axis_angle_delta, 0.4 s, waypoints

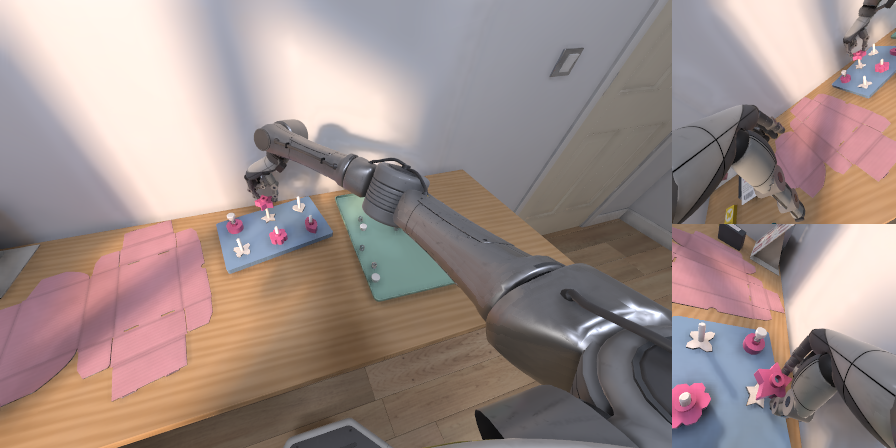R 797 40 96, -2 -1 -100, 40 92 -2, 21, tips 14 22 134, 16 69 135, 7 48 68, -11 46 60. L 380 500 325, 0 0 -100, -100 0 0, 104, tips 9 10 133, 25 -112 135, 7 -113 135, -11 -113 131. Base. Head -15 44. Camera 134 -18 595, 69 -18 -70, -26 -97 0

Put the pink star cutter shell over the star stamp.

right position: 0.1 -0.1 -1.1; gripper: 0.6; thumb: 0.1 1.2 -0.2; index: 0.2 -1.0 -0.3; middle: 0.0 0.0 0.0; ring: 0.0 0.0 0.0
left position: 0.0 -0.1 0.0; rotation: 0.71 -0.70 0.01 0.1
base: 0.0 0.0 0.0
